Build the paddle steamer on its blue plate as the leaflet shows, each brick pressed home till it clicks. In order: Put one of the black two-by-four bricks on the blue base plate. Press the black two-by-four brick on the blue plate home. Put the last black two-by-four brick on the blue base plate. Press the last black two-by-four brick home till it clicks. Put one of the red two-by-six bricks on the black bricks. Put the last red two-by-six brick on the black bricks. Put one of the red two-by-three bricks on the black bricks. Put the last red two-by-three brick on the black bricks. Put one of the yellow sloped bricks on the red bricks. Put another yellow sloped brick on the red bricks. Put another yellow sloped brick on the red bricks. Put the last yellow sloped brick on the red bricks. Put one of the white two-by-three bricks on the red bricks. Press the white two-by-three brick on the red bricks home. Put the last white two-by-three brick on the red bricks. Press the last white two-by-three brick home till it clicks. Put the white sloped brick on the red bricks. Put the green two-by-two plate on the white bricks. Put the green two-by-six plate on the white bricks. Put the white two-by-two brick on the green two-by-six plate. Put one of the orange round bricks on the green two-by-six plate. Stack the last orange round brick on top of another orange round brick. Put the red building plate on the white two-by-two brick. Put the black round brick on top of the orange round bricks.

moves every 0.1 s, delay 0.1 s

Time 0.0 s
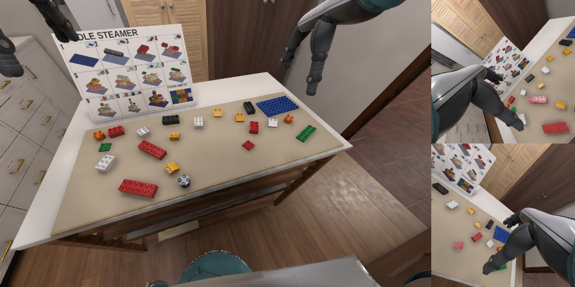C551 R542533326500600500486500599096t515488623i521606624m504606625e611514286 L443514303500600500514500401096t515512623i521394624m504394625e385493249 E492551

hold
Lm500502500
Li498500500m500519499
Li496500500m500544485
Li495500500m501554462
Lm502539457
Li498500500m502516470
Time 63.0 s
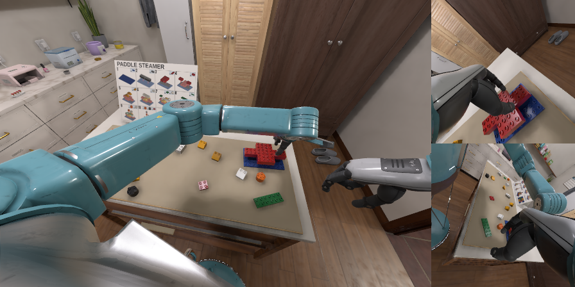C547 R570576284500600500419500559027t515518624i515576626m506544574e626548214 L556599341499600501476500403024t516480624i515426626m506456565e479553320 E527547

L451496512499535500500m500500506
L451502512500535500500m500499504
L451505513500535500500m500499503e429495504
L450507513499535501500
L450506513499535501500
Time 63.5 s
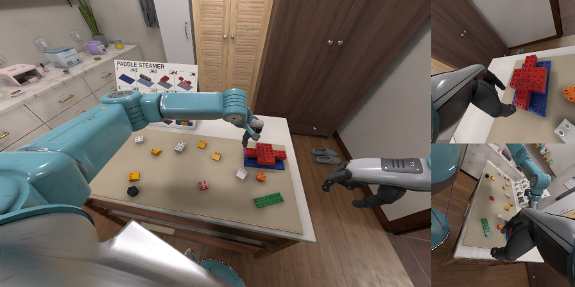C547 R570576284500600500419500559027t515518624i515576626m506544574e627548213 L530599348499600501422500437027t515483624i515424626m506456573e441552329 E527547

L451506513499535500500
L451505514499535500500
L451505514499535500500
L451506514499535500500
L451508513499535500500
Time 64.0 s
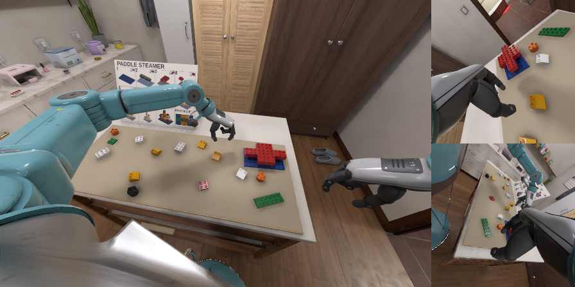C547 R570576284500600500419500559027t515518624i515576626m506544574e627548213 L501602355499600501400499503028t515483624i515424626m506456574e415550323 E527547

L453509512499534500500
L463512510499527500500
L475514507499518500500
L487510503499509500500
L496504501500503500500
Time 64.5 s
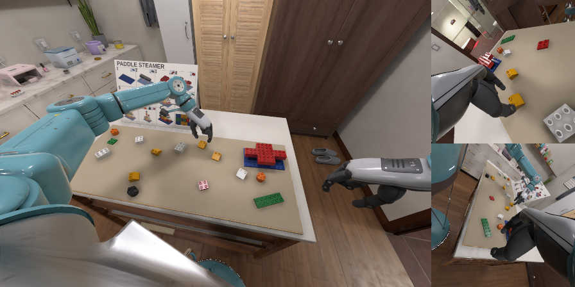C547 R570576284500600500419500559027t515518624i515576626m506544574e627548213 L484607359500600500409500542028t515483624i515424626m506456574e415552322 E527547

hold
hold
hold
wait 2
L500508500
L500516500t500497500i500504500
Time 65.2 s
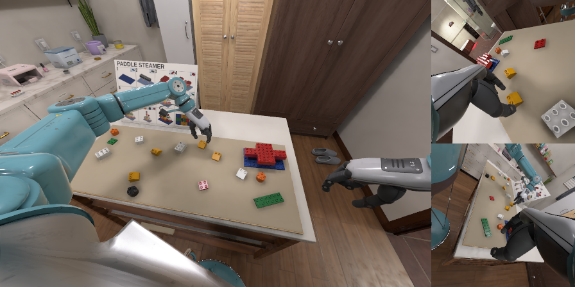C547 R570576284500600500419500559027t515518624i515576626m506544574e627548214 L484608359500600500410500543028t515483624i515424626m506456574e415553322 E527547

L500516500t500495500i500506500
L500512500i500506500
L500506500t500496500i500506500
Lt500496500i500506500
Lt500496500i500506500
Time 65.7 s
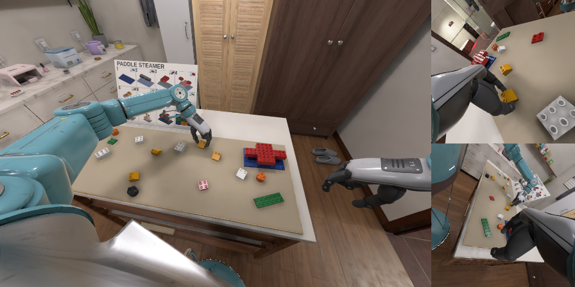C547 R570576284500600500419500559027t515518624i515576626m506544574e627548213 L484614359500600500410500543019t516477624i515432626m506456574e416556322 E527547

Lt500499500i500503499
Lt500491498i501510497m500500499
L499499500t501483495i503518494m500500497
L501489499t502477493i504522492e499491502
L505477498500497500500m500500497
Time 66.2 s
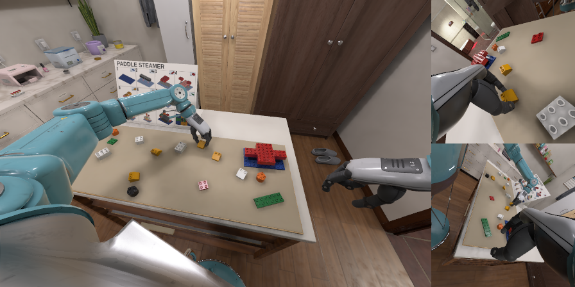C547 R570576284500600500419500559027t515518624i515576626m506544574e627548213 L484612359500600500410500543015t516475624i516435625m506456571e416554322 E527547

L517473493500485500500m500500497
L529477488500473501500i502522492m500500497
L537483486500467500500m500500497
L541488484500466500500
L542493483500465499500m500500497
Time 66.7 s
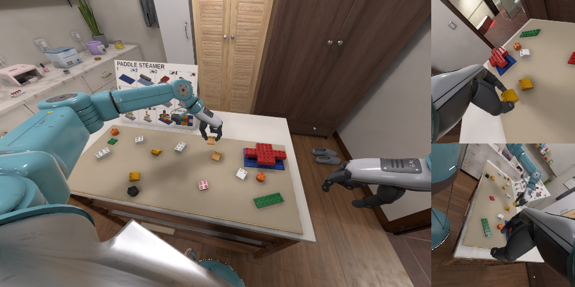C547 R570576284500600500419500559027t515518624i515576626m506544574e627549213 L500601353498600500400498499015t516475624i516435625m507456567e413549322 E527547

L542495483500465499500
L542496483500466499500m500500497
L543496483500466499500
L543496483500465499500e547505511
L543496484500465499500m500499499e555504509
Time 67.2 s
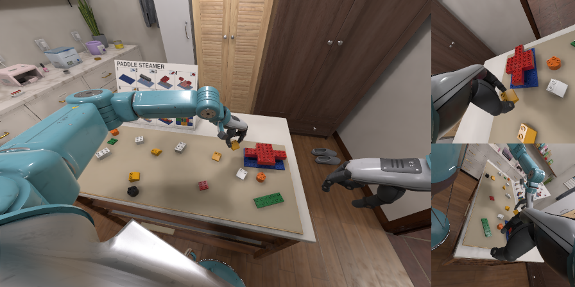C547 R570576284500600500419500559027t515518624i515576626m506544574e627549213 L520599345499600500417499445015t516475624i516435625m507456563e425550327 E527547

L543496484501465499500e562505505
L542497484501465500500e568506499
L542498483500465500500e572505492
L541500484500467500500e570504485
L533505486500473500500e557505483
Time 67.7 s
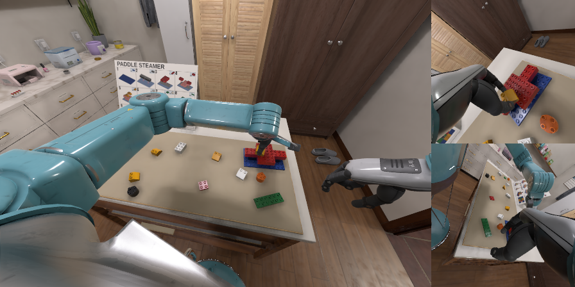C547 R570576284500600500419500559027t515518624i515576626m506544574e627549214 L545598336500600500472500404015t516475624i516435625m507455563e466553326 E527547

L523509490500481500500e540505484
L512508495500490500500
hold
hold
hold
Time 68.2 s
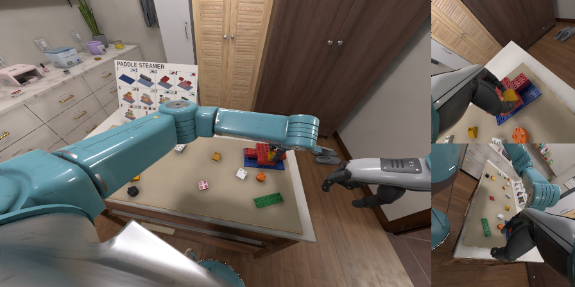C547 R570576284500600500419500559027t515518624i515576626m506544574e627549213 L552600333500600500490500401015t516475624i516435625m507455563e477554322 E527547

hold
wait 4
L499502501501500500500
L499503501
L499505501500499501500
L500506500
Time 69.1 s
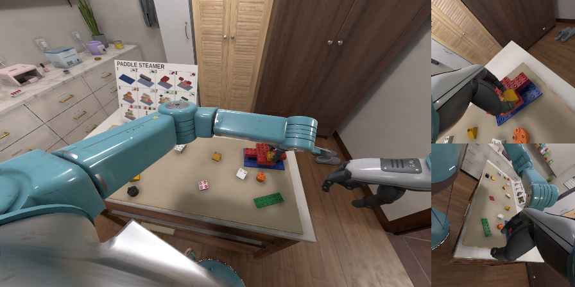C547 R570576284500600500419500559027t515518624i515576626m506544574e627549213 L551601333500600500490500401015t516475624i516435625m507455563e476555322 E527547

L500504499500500500500
hold
hold
L500502500
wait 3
L499504502
L499505504
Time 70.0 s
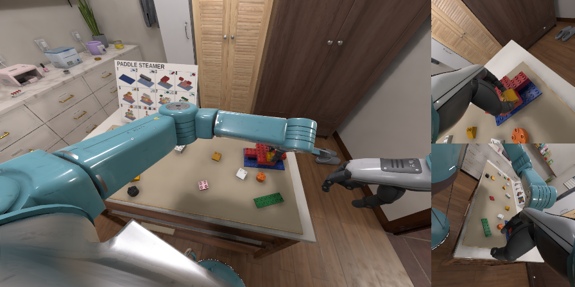C547 R570576284500600500419500559027t515518624i515576626m506544574e627549214 L551602334500600500490500401016t516475624i516435625m507455563e476555321 E527547

L499508505
L499510505500499501500
L499509505t503477494i503519494
hold
hold
hold
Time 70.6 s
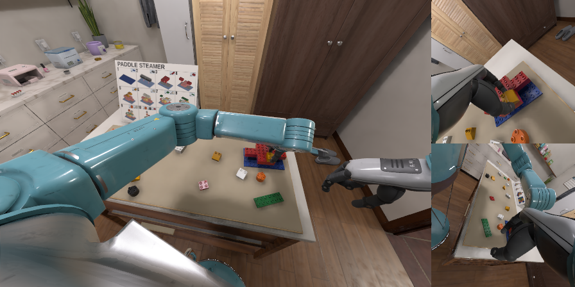C547 R570576284500600500419500559027t515518624i515576626m506544574e627549214 L551603335500600500490500400017t516478624i516438625m507455563e477556322 E527547

hold
L499504502t501487498i501509498
L500501500t500499500i500500501
L500501500t500501500i500499500
L500499500t500501500i500499500
L498489500t500502500i500498499
L496478501500502500500t500502500i500498500
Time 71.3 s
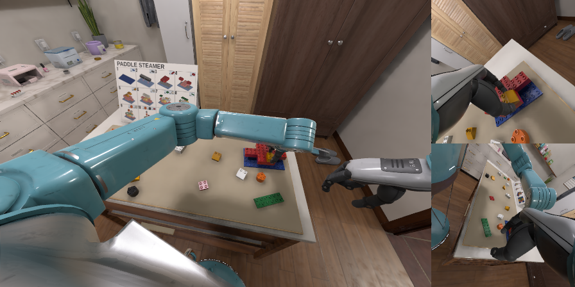C547 R570576284500600500419500559027t515518624i515576626m506544574e627549213 L551603334499600500491500400020t516480624i516436625m507455563e477555321 E527547

L487477503500514500500t500505500i500490500m500501504
L477483504500527500500t500503500m500501506e456489519
L470492505500533500500t499500500i499493500m500500506e444492518
L468499506499534500500i499497500m500500506e440496513
L468504505499534500500m500500505e439499507
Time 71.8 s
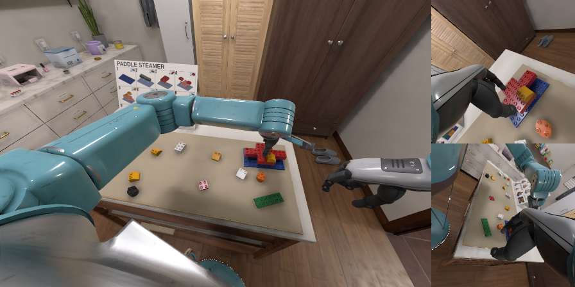C547 R570576284500600500419500559027t515518624i515576626m506544574e627549213 L541594336499600501453501412028t515484624i515425625m507456569e454550329 E527547

L468506505499535500500t500499500m500500504e442498502
L468507506499535500500
L468509506499535500500
L468509506499534500500
L468509506499534500500
